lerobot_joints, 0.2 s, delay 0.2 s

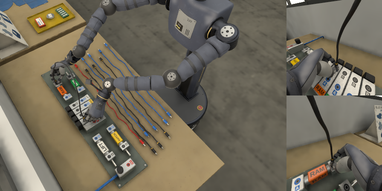R joints 75 35 -97 57 28 -34 122, 790 -306 60, 52 33 -78, 66 -74 13, 0, tips 17 39 123, 16 60 125, 7 45 63, -10 43 56, -22 42 50. L joints 68 -3 -78 40 11 -59 126, 788 10 73, 55 -30 -78, -61 -78 -13, 0, tips 19 -40 123, 16 -60 126, 7 -45 63, -10 -44 55, -22 -42 51. Torso joints 670. Base. Camera 906 605 1155, -35 -40 -85, -78 63 2
{"right_j1.pos": 74.5, "right_j2.pos": 35.0, "right_j3.pos": -96.9, "right_j4.pos": 56.8, "right_j5.pos": 28.4, "right_j6.pos": -33.8, "right_j7.pos": 122.4, "right_grip.pos": 0, "right_thumb_x.pos": 16.9, "right_thumb_y.pos": 39.0, "right_thumb_z.pos": 123.3, "right_index_x.pos": 16.3, "right_index_y.pos": 59.7, "right_index_z.pos": 125.0, "right_middle_x.pos": 6.7, "right_middle_y.pos": 44.9, "right_middle_z.pos": 62.9, "right_ring_x.pos": -9.8, "right_ring_y.pos": 43.3, "right_ring_z.pos": 56.0, "right_little_x.pos": -22.1, "right_little_y.pos": 42.2, "right_little_z.pos": 50.4, "left_j1.pos": 68.4, "left_j2.pos": -3.1, "left_j3.pos": -78.3, "left_j4.pos": 39.7, "left_j5.pos": 10.5, "left_j6.pos": -59.0, "left_j7.pos": 125.7, "left_grip.pos": 0, "left_thumb_x.pos": 18.8, "left_thumb_y.pos": -39.5, "left_thumb_z.pos": 123.3, "left_index_x.pos": 16.3, "left_index_y.pos": -60.0, "left_index_z.pos": 125.9, "left_middle_x.pos": 6.6, "left_middle_y.pos": -45.1, "left_middle_z.pos": 63.0, "left_ring_x.pos": -10.0, "left_ring_y.pos": -43.6, "left_ring_z.pos": 55.4, "left_little_x.pos": -21.9, "left_little_y.pos": -41.8, "left_little_z.pos": 50.7, "t1.pos": 670.1, "forward.pos": 0.0, "left.pos": 0.0, "turn_left.pos": 0.0}

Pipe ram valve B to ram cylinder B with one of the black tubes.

{"right_j1.pos": 77.0, "right_j2.pos": 35.5, "right_j3.pos": -98.2, "right_j4.pos": 56.9, "right_j5.pos": 37.8, "right_j6.pos": -34.2, "right_j7.pos": 116.2, "right_grip.pos": 0, "right_thumb_x.pos": 20.7, "right_thumb_y.pos": 72.6, "right_thumb_z.pos": 104.9, "right_index_x.pos": 23.1, "right_index_y.pos": 24.4, "right_index_z.pos": 104.9, "right_middle_x.pos": 6.6, "right_middle_y.pos": 44.9, "right_middle_z.pos": 62.3, "right_ring_x.pos": -10.0, "right_ring_y.pos": 43.2, "right_ring_z.pos": 55.3, "right_little_x.pos": -21.8, "right_little_y.pos": 42.1, "right_little_z.pos": 50.3, "left_j1.pos": 70.1, "left_j2.pos": -1.7, "left_j3.pos": -78.7, "left_j4.pos": 41.6, "left_j5.pos": 16.3, "left_j6.pos": -60.1, "left_j7.pos": 124.2, "left_grip.pos": 0, "left_thumb_x.pos": 20.6, "left_thumb_y.pos": -74.2, "left_thumb_z.pos": 103.9, "left_index_x.pos": 24.0, "left_index_y.pos": -20.8, "left_index_z.pos": 103.4, "left_middle_x.pos": 6.6, "left_middle_y.pos": -45.0, "left_middle_z.pos": 63.0, "left_ring_x.pos": -10.3, "left_ring_y.pos": -43.0, "left_ring_z.pos": 55.8, "left_little_x.pos": -21.6, "left_little_y.pos": -41.7, "left_little_z.pos": 50.6, "t1.pos": 668.2, "forward.pos": 0.0, "left.pos": 0.0, "turn_left.pos": 0.0}
